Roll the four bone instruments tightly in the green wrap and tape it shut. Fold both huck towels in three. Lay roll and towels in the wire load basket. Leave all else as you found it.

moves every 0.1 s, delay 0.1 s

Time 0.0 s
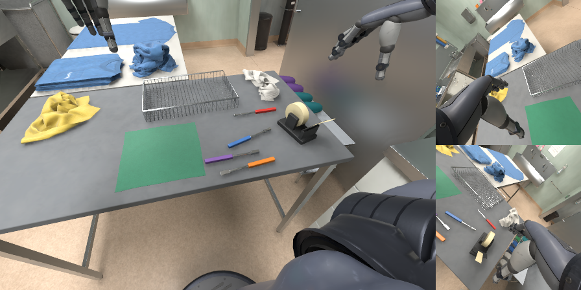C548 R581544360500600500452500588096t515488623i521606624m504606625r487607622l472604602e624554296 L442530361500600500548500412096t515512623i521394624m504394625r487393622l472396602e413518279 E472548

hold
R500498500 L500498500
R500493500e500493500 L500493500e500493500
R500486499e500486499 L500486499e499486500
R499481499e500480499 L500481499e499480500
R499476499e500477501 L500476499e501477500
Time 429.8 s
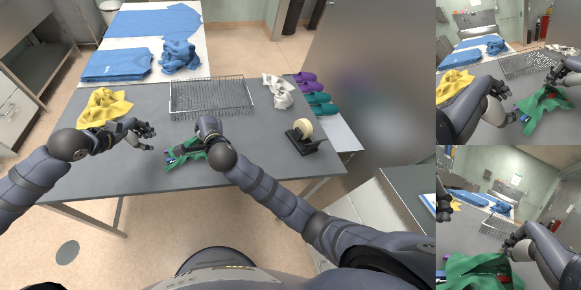C554 R483620357468587537496459591000t515542625i521551626m505549626r487547622l472549610e565621281 L446615342549586512510508401035t515478624i521428625m504428625r487428622l472426609e376592249 E494554

R499498513485498500500e499483531
R499499513485498500500e500482530
R500499514484499500500e497482527
R499500513484499500500e496481526
R499501513484498500500e498479526
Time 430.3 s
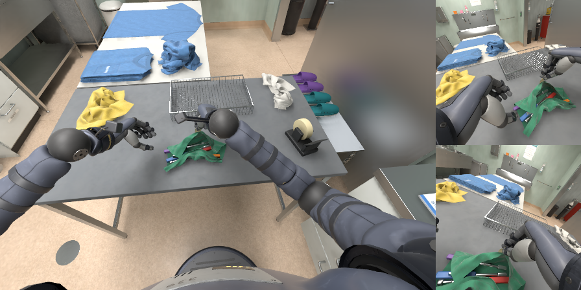C554 R482620363467594510493487599000t515542625i521551626m505549626r487547622l472549610e564612297 L446615342549586512510508401035t515478624i521428625m504428625r487428622l472426609e376592249 E494554

R499501513485499500500e495481523
R499500514485499500500
R499501512486498500500
R499500511488499500500
R499500508490499500500
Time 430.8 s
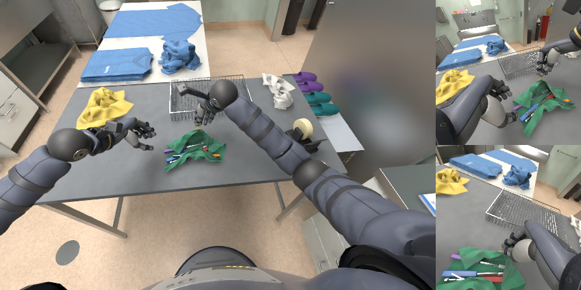C554 R482620369468593484490514599000t515542625i521551626m504549626r487547622l472549610e559603307 L446615342549586512510508401035t515478624i521428625m504428625r487428622l472426609e376592249 E494554

R500500506493499500500
hold
R500500501499500500500
hold
hold
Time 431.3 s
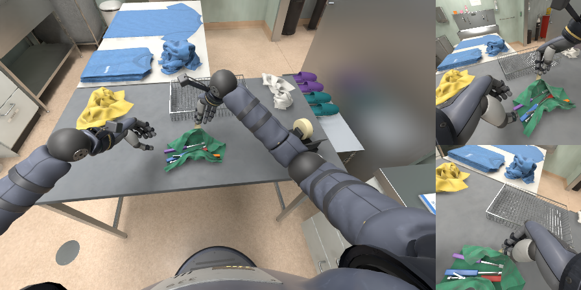C554 R482620370468592477489521597000t515542625i521551626m504549626r487547622l472549610e557601309 L446615342549586512510508401035t515478624i521428625m504428625r487428622l472426609e376592249 E494554

hold
R500501502500500499500
R500503504500500498500
R499503504501500498500
R499503504501500498500
R499503504500500498500
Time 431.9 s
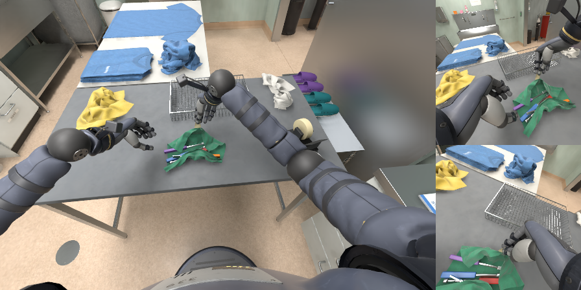C554 R482622372471593478490520597000t515542625i521551626m504549626r487547622l472549610e556600309 L446615342549586512510508401035t515478624i521428625m504428625r487428622l472426609e376592249 E494554

R500503504500499498500
R500503505500499497500
R499503505
R499503504500500498500
R500504504501500498500
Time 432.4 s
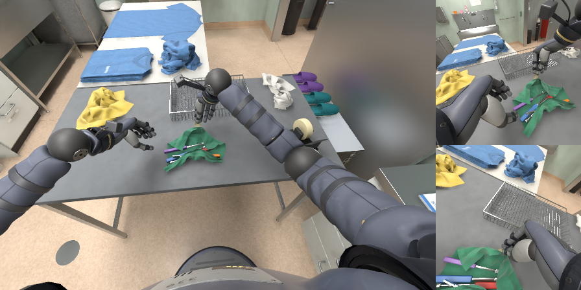C554 R481624375475594477490521597000t515542625i521551626m504549626r487547622l472549610e554598311 L446615342549586512510508401035t515478624i521428625m504428625r487428622l472426609e376592249 E494554

R500504504501500498500
R499504504500500498500
R499503504500499498500
R499503504500499498500
R499504503500500498500
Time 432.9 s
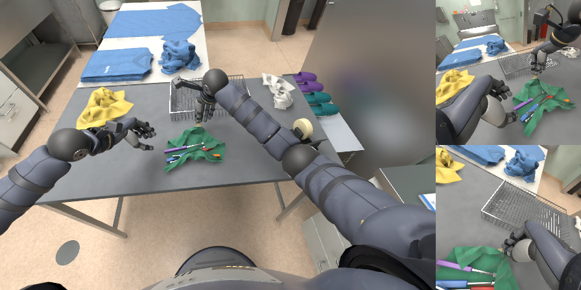C554 R481626377479595478490521597000t515542625i521551626m504549626r487547622l472549610e553597312 L446615342549586512510508401035t515478624i521428625m504428625r487428622l472426609e376592249 E494554

R500504503500500498500
R500504504500500498500
R500504504501500498500
R499504504501499498500
R499504503500499498500
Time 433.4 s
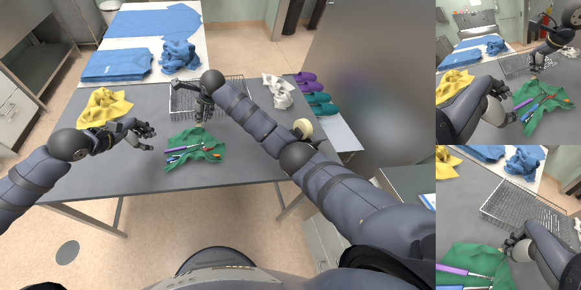C554 R481628379482596478490520597000t515542625i521551626m504549626r487547622l472549610e551596313 L446615342549586512510508401035t515478624i521428625m504428625r487428622l472426609e376592249 E494554

R499504503500500498500
R499504503500500498500
R500505503
R500505503500499498500
R500505503
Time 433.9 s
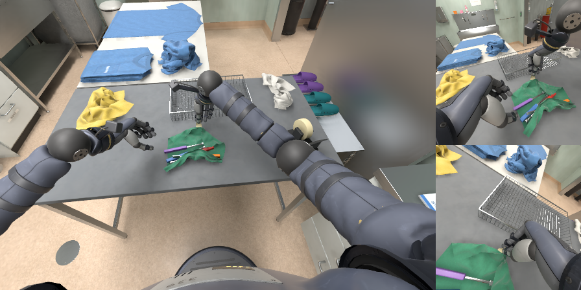C554 R481631381486596478490521597000t515542625i521551626m504549626r487547622l472549610e549595313 L446615342549586512510508401035t515478624i521428625m504428625r487428622l472426609e376592249 E494554

R499504503501500498500
R499504503501500498500
R500504503
R500502502500500499500
hold
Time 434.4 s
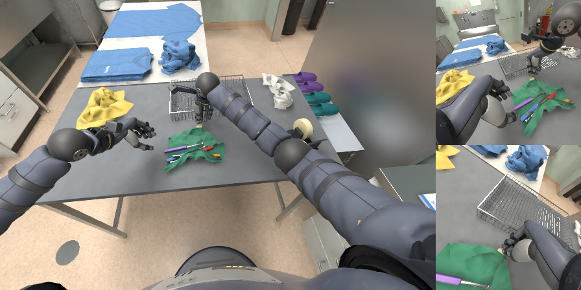C554 R481633382488597478490521597000t515542625i521551626m504549626r487547622l472549610e547594314 L446615342549586512510508401035t515478624i521428625m504428625r487428622l472426609e376592249 E494554

hold
hold
R500501500501500500500
R500503500505499500500
R500505499508499499500
R500506499509499499500
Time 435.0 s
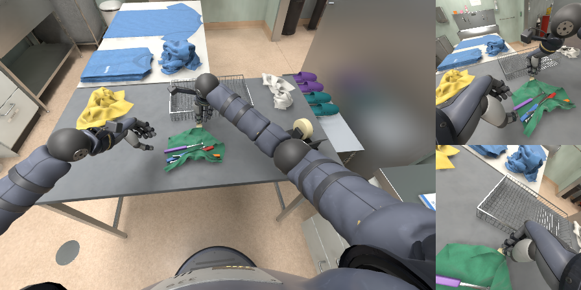C554 R481634382489598483490516598000t515542625i521551626m504549626r487547622l472549610e548596312 L446615342549586512510508401035t515478624i521428625m504428625r487428622l472426609e376592249 E494554

R499506499509500499500
R500505500509500499500
R500505500509500499500
R500506500509500499500
R500506499509500499500
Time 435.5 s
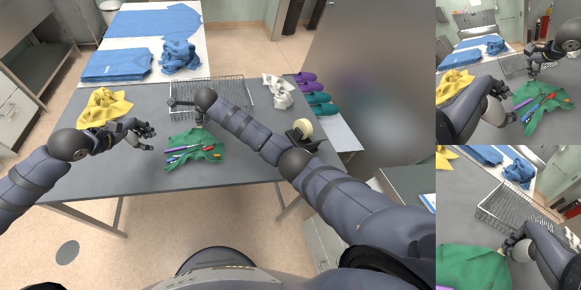C554 R480637383491600500489499599000t514542625i521551626m504549626r487547622l472549610e551601309 L446615342549586512510508401035t515478624i521428625m504428625r487428622l472426609e376592249 E494554

R500505499509500499500
hold
hold
hold
hold
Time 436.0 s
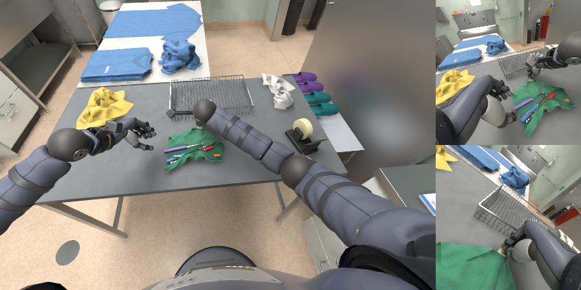C554 R480638383492599509490490599000t514542625i521551626m504549626r487547622l472549610e553603307 L446615342549586512510508401035t515478624i521428625m504428625r487428622l472426609e376592249 E494554

Rt502518492i499490496m500496497r500502500l500502500
R499499500501500500500t501505497i500503500m500504499r500508500l499507500
Rt501492499i499509500m500512500r500514500l499513500
Rt501489500i499513500m500515501r500511500l500514500
Rt501487500i499512499m500512500r500508500
Rt500493500m500505499r500506500l501506500
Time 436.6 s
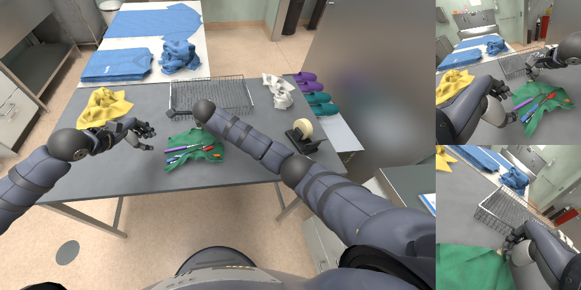C554 R480638383492599510490489599015t515532624i521561625m504563626r487560622l472563610e552603307 L446615342549586512510508401035t515478624i521428625m504428625r487428622l472426609e376592249 E494554

Ri500502500m500501500r500504500
hold
R500498500t500501501
R501494501499500501500
R501489501
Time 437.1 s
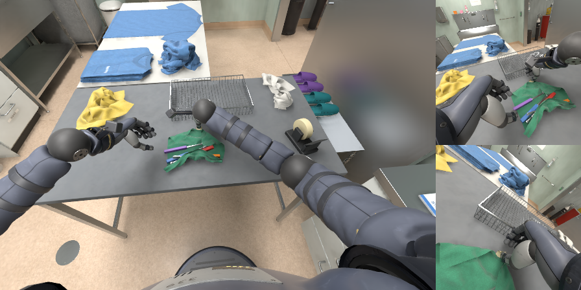C554 R480637383492599510490490599018t515530624i521563625m504564626r487564622l472566610e553602307 L446615342549586512510508401035t515478624i521428625m504428625r487428622l472426609e376592249 E494554

R501486500e504494505
R502485497500500501500
R503486494500499503500
R504488492500499505500
R505489491499499506500
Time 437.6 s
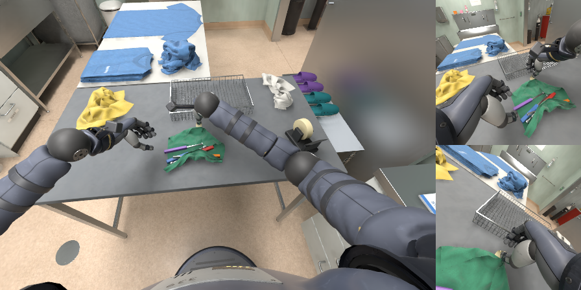C554 R481630381487599510489489599018t515531625i521563625m504564626r487564622l472566610e556602308 L446615342549586512510508401035t515478624i521428625m504428625r487428622l472426609e376592249 E494554

R505490490499499506500
R505490491499500505500
R504492492499500504500
R503494494500500503500
R502497497500500502500
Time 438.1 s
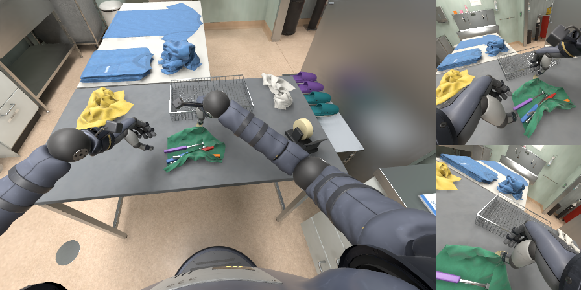C554 R483625377479597508489489599018t515531625i521563625m504564626r487564622l472566610e562604306 L446615342549586512510508401035t515478624i521428625m504428625r487428622l472426609e376592249 E494554

hold
R500500500
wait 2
Lt506497501i500494501m500499500
Lt530483497i501480500m500488502r500494501l500499500
Lt548463485i503450489m500455500r499481502l496489498
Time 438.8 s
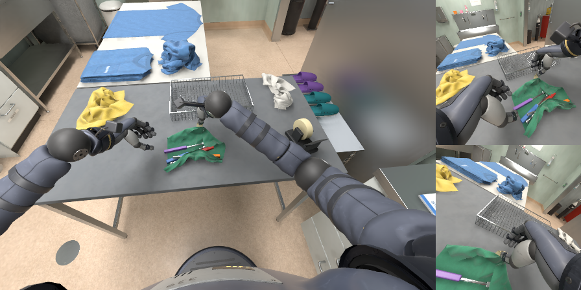C554 R483625377478597508490490599018t515531625i521563625m504564626r487564622l472566610e562604306 L446615342549586512510508401036t525475625i521421626m504425626r487427622l473426609e376592249 E494554

Lt545445468i505441476m500436489r497449492l492475494
Lt518438456i504456477m501437475r496437477l489459481
Lt490449463m501462477r497456480l491463477
Lt487472478i501491491m501489492l496480485
Lt492492494i499499499m500502502r499493493l499492493
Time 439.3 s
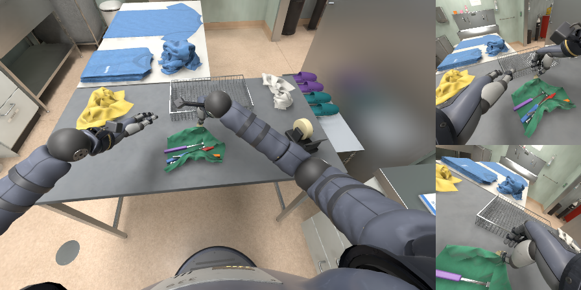C554 R483625377478597508490490599018t515531625i521563625m504564626r487564622l472566610e562604306 L446615342549586512510508401028t560398575i526361602m504350605r483361604l461380588e376592249 E494554

Lt498508506i493523518m499528517r500507505l500500501
Lt494523513i490557529m499577511r502552518l502522514
Lt483536512i492581521m501594480r506592496l511565511
Lt471544502i497564507m503572453r507586458l516578480
Lt473537495i501535498m502530456r504547448l513555458
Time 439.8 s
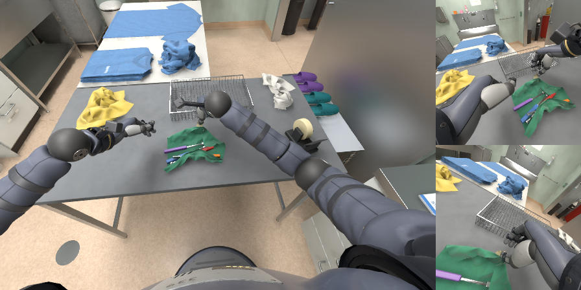C554 R483625377478597508490490599018t515531625i521563625m504564626r487564622l472566610e562604306 L446615342549586512510508401000t542431588i516436628m505450597r488449600l469442598e376592249 E494554

Lt481523495i501511498l508520463
Lt491510496i500504499l503502484
Lt497503499i500502500m500500498r500500496l501500495
R500500500499500500500 L503503503502500499500t497502498i501505498r500500498
R499501501498500500500 L507506507504502499500
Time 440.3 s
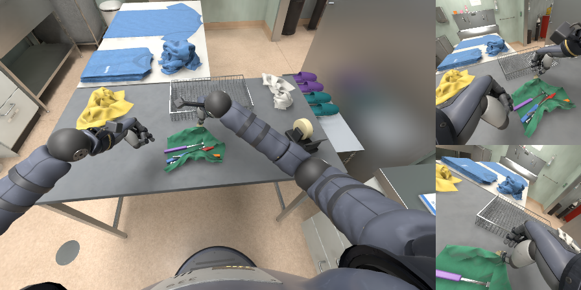C554 R483625376478597508490490599018t515531625i521563625m504564626r487564622l472566610e562604306 L446615343549586512510509401000t523454582i517447626m506456575r490460567l478461560e376592249 E494554

R499502503497500501500 L512511512506504498500
R499504504496500501500 L515514516508505498500i499498501
R499504504495499501500 L518517518509505498500i499498501
R499504504495499500500 L518517519509505498500
R499504504495500500500 L518517519509505497500
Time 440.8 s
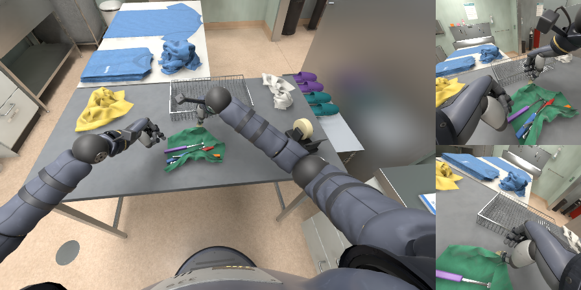C554 R482627378477597500489498599018t515531625i521563625m504564626r487564622l472566610e560602307 L455623352554582520502523403000t521456580i517452625m506456574r490460566l478461560e383601252 E494554

R499504504495501501500 L518517519509505497500
R499504504495500501500 L518518518509505498500
R499504504495500501500 L518517517509505498500
R498505504495500501500 L519518515506503499500
R498506505495500500500 L521518514
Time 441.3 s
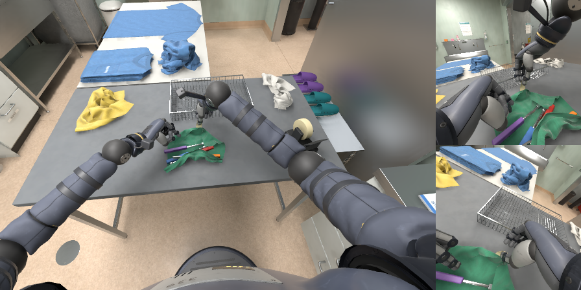C554 R482629380475596490489507599018t515531625i521563625m504564626r487564622l472566610e557600309 L465632362559576527494537407000t521455580i517452625m506456574r490460566l478461560e392606259 E494554

R499507507496500500500 L521518513
R499507508496500500500 L519517511500500500500
R499507508 L515514508
R498505506498500500500 L511510506
R498503503 L507506504
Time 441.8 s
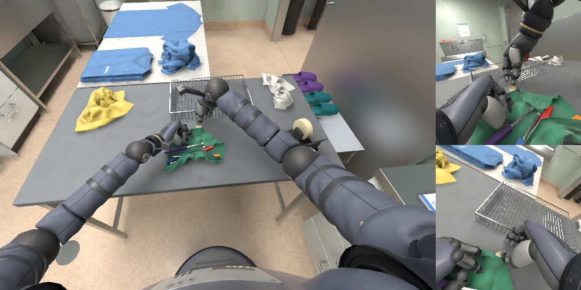C554 R481633383475596484489514598018t515531625i521563625m504564626r487564622l472566610e553598311 L474640367559576527494537407000t521455580i517452625m506456574r490460566l478461560e401612264 E494554

hold
hold
L500500499499500500500
L501501501494500503500
L502501503489499507500
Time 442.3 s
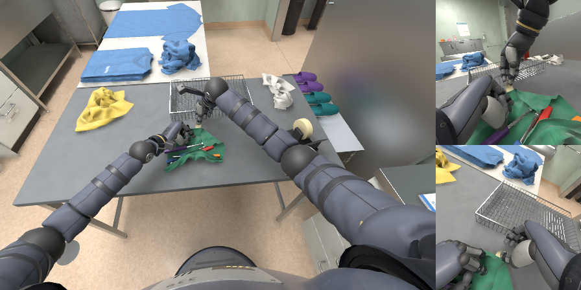C554 R481633384475596484489514598018t515531625i521563625m504564626r487564622l472566610e552598311 L475641368558578524493534406000t521455580i517452625m506456574r490460566l478461560e402612266 E494554

L503501504487498509500
R501500500 L503501503488498508500
L502501502492499505500
hold
hold
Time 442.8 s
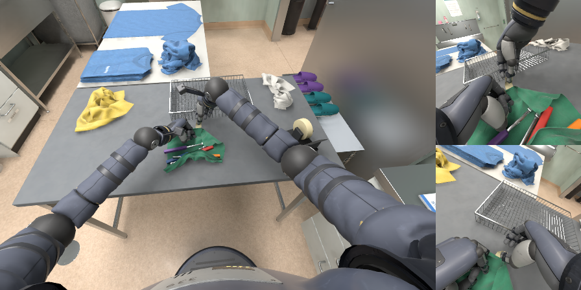C554 R481633384475596484489514598018t515531625i521563625m504564626r487564622l472566610e552598311 L475642369548587511493517402000t521455580i517452625m506456574r490460566l478461560e406610272 E494554

hold
hold
L500500500501499501500
L500501500
L501502500
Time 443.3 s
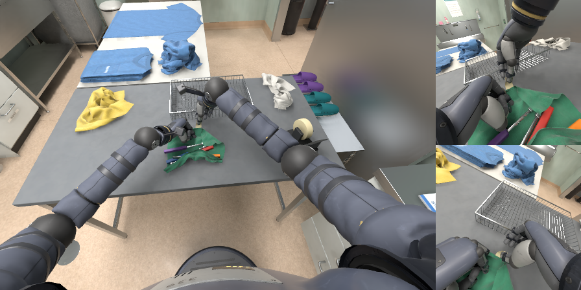C554 R481633384475596484489514598018t515531625i521563625m504564626r487564622l472566610e552598311 L475643369548587513494518402000t521455580i517452625m506456574r490460566l478461560e406611272 E494554

hold
L500501500
hold
L500502500
hold
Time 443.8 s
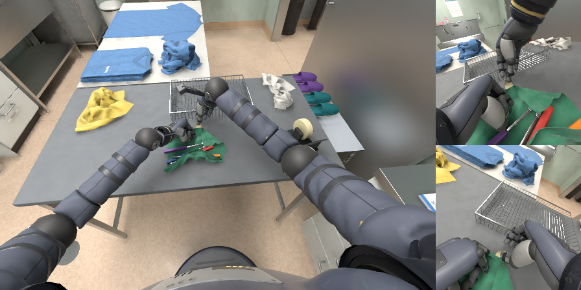C554 R481633384475596484489514598018t515531625i521563625m504564626r487564622l472566610e552598311 L475643369548587513494518402000t521455580i517452625m506456574r490460566l478461560e406611272 E494554

L500501500
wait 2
R500499501498500499500 Li500501500
R500498501496501499500 L500501500
R500497502495501499500 L500502500
R500496502494500499500
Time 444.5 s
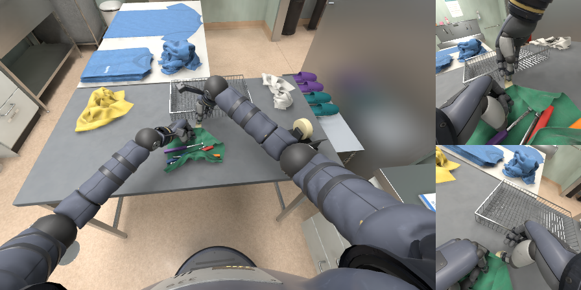C554 R481633384476595480490518598018t515531625i521563625m504564626r487564622l472566610e551596313 L475644369548587513494518402000t521456580i517453624m506456574r490460566l478461560e406611272 E494554

R500495502493500499500 Li500499500
R500495501493500499500
R500494502494500499500 L500502499
R500494501493500499500 Li500498501
R501494501493500500500
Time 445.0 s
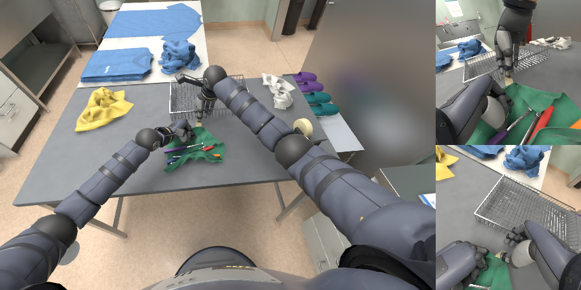C554 R481630384478593470490529595018t515530625i521563625m504564626r487564622l472566610e547591315 L475644369548587513494518402000t521456580i518453624m506456574r490460566l478461560e406611271 E494554

R501494501493500500500 Li499497501
R501493501494500499500t500500499 Li499498500
R501493501494500499500
R502494501494500499500e495485507 Li500499500
R501495501494500499500e496484507 L500502500
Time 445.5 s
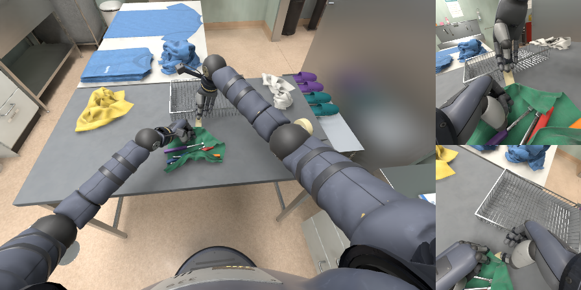C554 R481627384479588457491542590018t515530624i521563625m504564626r487564622l472566610e542583319 L475644369548587513494518402000t521455580i517451624m506456574r490460566l478461560e406611272 E494554

R501496501495500500500e498488505
R500497500497500500500e499492504
Li500501500
hold
Li500501500
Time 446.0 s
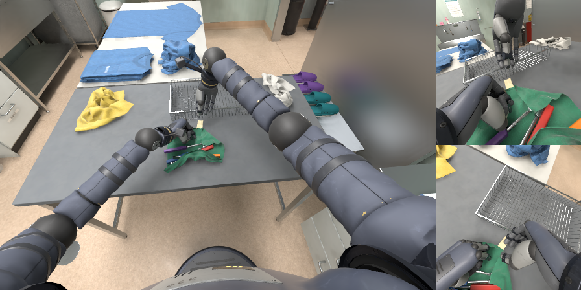C554 R482624384479585452491547588018t515530624i521563625m504564626r487564622l472566610e542579321 L475643369548587513494518402000t521455580i517452624m506456574r490460566l478461560e406611272 E494554

Li500502499
R501500499 Li500501500
R506499495503500501500
R512497489508500503500 Li500499500
R518496483512500504500 Li500501500
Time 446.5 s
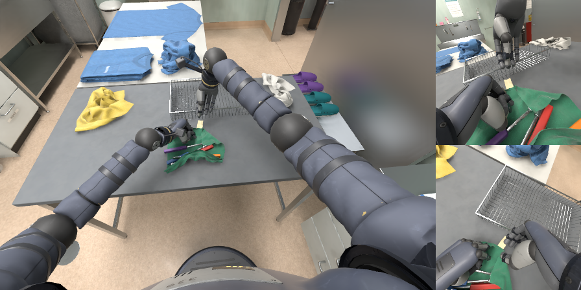C554 R483624383478587455491544589018t515530624i521563625m504564626r487564622l472566610e549585319 L476643369548587513494518402000t521455580i517453624m506456574r490460566l478461560e407611272 E494554

R521496478515501504500 L500501499i499500500
R521496477516501504500 Li499498500
R519497476516500505500 Li500500499
R516500477517499504500 Li500501499
R513504478517498503500 Li500501500
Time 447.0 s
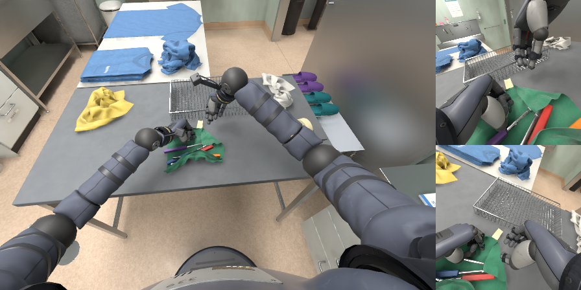C554 R494623372471594482489515598018t515530624i521563625m504564626r487564622l472566610e572601307 L475643369548587513494518402000t521455580i517452624m506456574r490460566l478461560e406611271 E494554

R511506479516497503500 Li500501500
R510507479516496503500 Li499498501
R510508479516497502500 Li500501500
R510508479516498502500 Li500501499
R510507481515498503500 Li500504498
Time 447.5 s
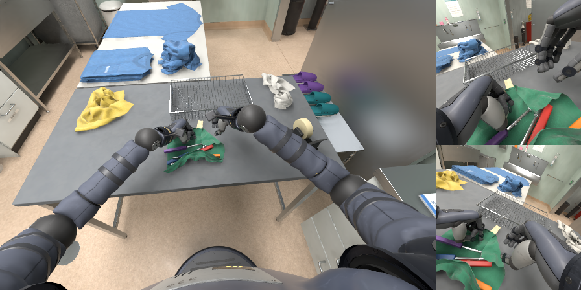C554 R500626362467594511484483597018t515530624i521563625m504564626r487564622l472566610e587610290 L475643369548587513494518402000t521455580i517452624m506456574r490460566l478461560e406611272 E494554

R509506483514497503500 Li501506497
R507505487511498502500e516504477 Li501504499
R504504490507499501500 Li500503499
R502503495504499500500 Li501504499
L500501500
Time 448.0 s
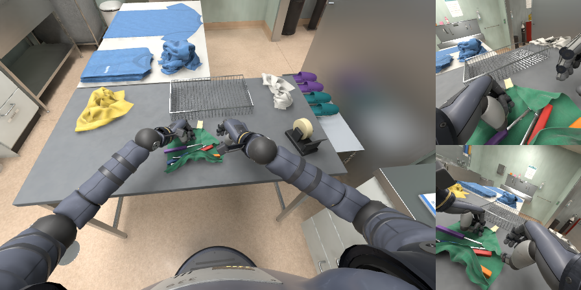C554 R503629355463588528482463591018t515530624i521563625m504564626r487564622l472566610e595612279 L475644369548587513494518402000t521455580i518458622m506456574r490460566l478461560e406611271 E494554

hold
L500501500
Ri500501500 Li499500499
Rt514504500i501513501m500505501r500501500 Li499500499
Rt538523492i503539498m499528505r499512503l499504500 Li499498500
Rt549541477i504559487m499558499r497541501l494521498 L500502501i499497500
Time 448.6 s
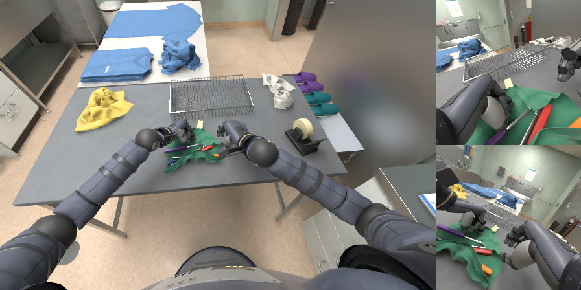C554 R503629355463588529482463591022t523532624i521571626m504567626r487565622l472566610e595612279 L475644369548587513494518402000t521457580i518457623m506456574r490460566l478461560e406611271 E494554

Rt536554462i505563472m500570485r496567486l490537491 Li499496501
Rt504555456i503537479m501558474r497563476l489543482
Rt491536470i501517487m501532478r498539476l493531483 Li498495501
Rt492516486i500506494m501510492r500510492l498514491 Li498495501
Rt497501501i497493506m500493506r500499500l500506495 Li498494501
